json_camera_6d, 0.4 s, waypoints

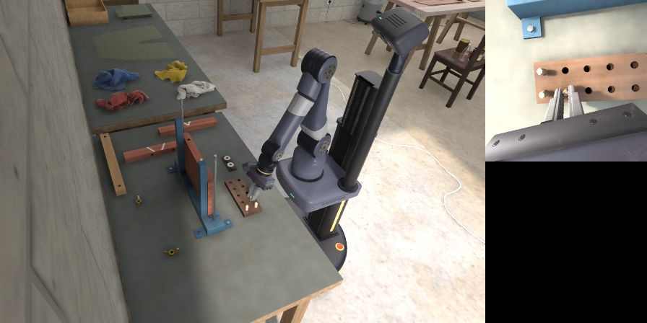R 38 140 1334, -34 82 46, -60 -57 57, 12. Base. Camera 1789, 7 -74 -67
{"arm": {"position": [0.038, 0.140, 1.334], "rotation": [-0.725, 0.083, -0.684, -0.599, -0.566, 0.566], "gripper": 0.012}, "base": [0.000, 0.000, 0.000]}

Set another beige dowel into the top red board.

{"arm": {"position": [0.039, 0.138, 1.332], "rotation": [-0.725, 0.083, -0.684, -0.600, -0.565, 0.566], "gripper": 0.000}, "base": [0.000, 0.000, 0.000]}
